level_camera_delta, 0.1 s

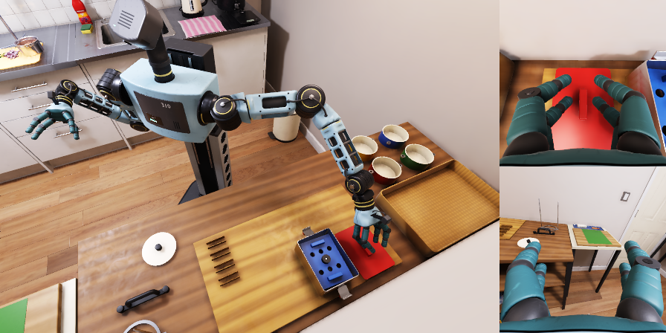R -714 614 637, 16 14 -98, -96 -19 -19, 112, tips 19 -66 131, 19 66 131, -19 66 131, -19 -66 131. L 409 798 294, 28 71 -65, -92 0 -40, 30, tips 19 23 131, 19 -23 131, -19 -23 131, -19 23 131. Base. Camera 1706, 0 79 62, 100 1 0

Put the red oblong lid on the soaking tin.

R500500500500500500500 L500507500500500500499i500500500m500500500r500500500 B500500500
